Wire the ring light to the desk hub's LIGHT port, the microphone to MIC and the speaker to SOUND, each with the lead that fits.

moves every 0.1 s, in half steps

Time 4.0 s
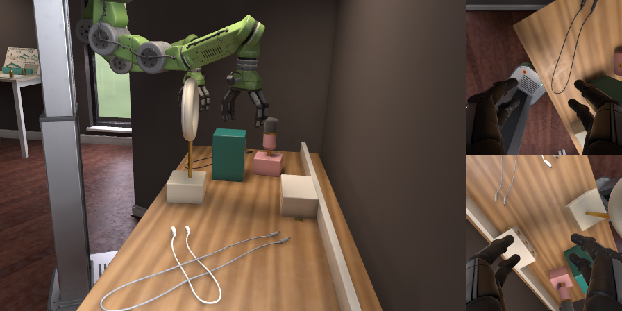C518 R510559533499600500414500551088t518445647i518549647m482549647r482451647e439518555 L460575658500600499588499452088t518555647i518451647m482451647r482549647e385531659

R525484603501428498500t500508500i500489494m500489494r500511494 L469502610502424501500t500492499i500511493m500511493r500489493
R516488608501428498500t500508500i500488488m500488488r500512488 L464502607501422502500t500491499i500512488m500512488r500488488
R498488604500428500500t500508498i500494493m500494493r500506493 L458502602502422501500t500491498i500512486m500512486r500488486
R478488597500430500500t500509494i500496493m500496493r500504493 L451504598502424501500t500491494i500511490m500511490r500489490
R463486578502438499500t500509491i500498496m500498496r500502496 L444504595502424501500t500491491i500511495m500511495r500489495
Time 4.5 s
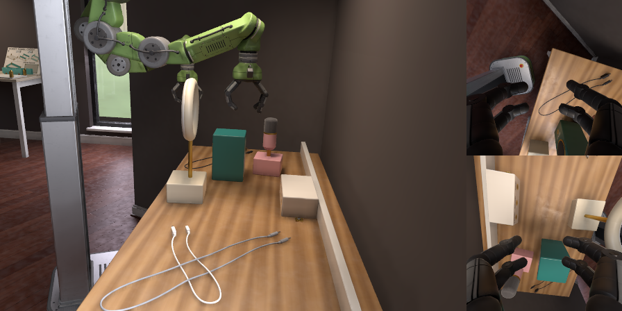C518 R510556561500600499401500486061t518459643i518535636m482535636r482464636e437514564 L449575686500600499597500523054t518541643i518470632m482470632r482530632e379533662

R456486559502448499500t500505494 L442502594502422499500t500490488i500510498m500510498r500490498
R460490537502464499500t500504494 L440502588502424501500t500489489i500506499m500506499r500494499
R473494522502476501500t500504495 L442502586501424502500t500491494i500505500m500505500r500495500
R486496510t500504500i500495499m500495499r500505499 L441502584501422502500t500493497i500503500m500503500r500497500
R497500503501498502500t500499501i500501500m500501500r500500499 L441502582502422501500t500495499
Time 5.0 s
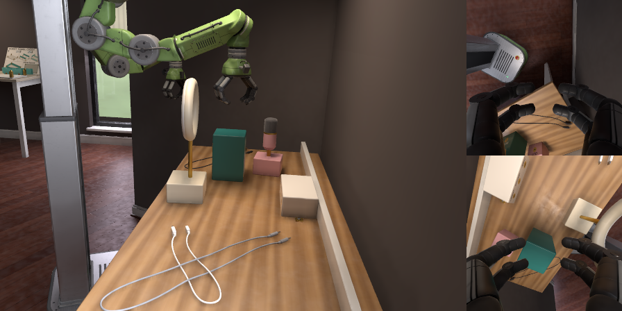C518 R503554568500600500408500461050t518466636i518532633m482532633r482468633e429513567 L433576710501600499557500582031t518527631i518479631m482479631r482521631e376535662

R499500498t500500499i500499500m500499500r500501500 L435502577502424501500t500495500
Rt500500496i500502500m500502500r500498500 L429502570501424502500t500497500
Rt500501497 L424502565501422502500t500495499i500505498m500505498r500495498
L422502564501424502500t500498500i500501500m500501500r500499500
L424502563501424502500t500498499i500503499m500503499r500497499
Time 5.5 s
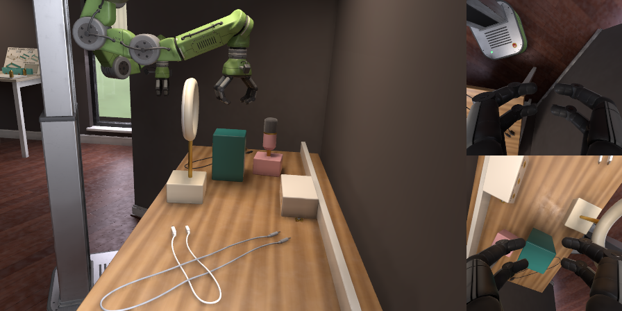C518 R503554568500600500408500462052t518466633i518534633m482534633r482467633e429513567 L414577728501600499488501599023t518521630i518482630m482482630r482518630e376537665

L429502562501424502500t500499501i500498501m500498501r500502501
L437502558501432502500
L447502549501442502500e503500526
L462500535503458503500e501496520
L476500521502474501500e501498512
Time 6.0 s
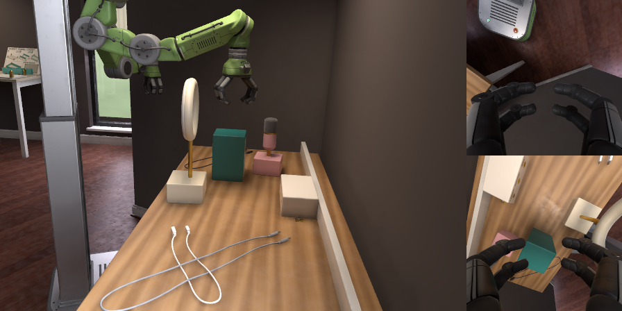C518 R503554568500600500408500462052t518466633i518534633m482534633r482467633e429513567 L400577741500600500440501580023t518520631i518480631m482480631r482520631e377537671

L488498509e502500508
Le501500504
L499498498501500502500
hold
hold
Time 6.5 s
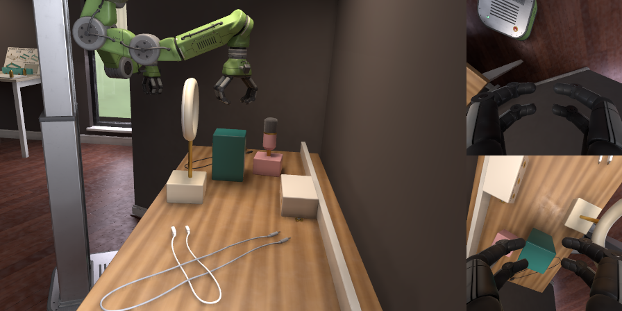C518 R503554568500600500408500462052t518466633i518534633m482534633r482467633e429513567 L399577742500600500437500578023t518520631i518480631m482480631r482520631e377537672

L498500499
hold
L495498497
R496498499 L495498497
hold
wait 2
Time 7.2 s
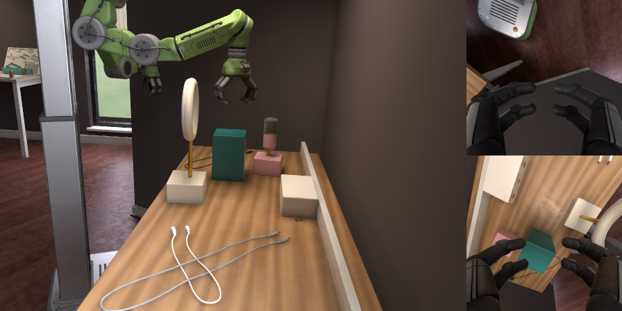C518 R503554568500600500408500462052t518466633i518534633m482534633r482467633e429513567 L399577742500600500437500578023t518520631i518480631m482480631r482520631e377537671

B500498499
B499493497
R499500496 B498486493
B498478489
B497470485
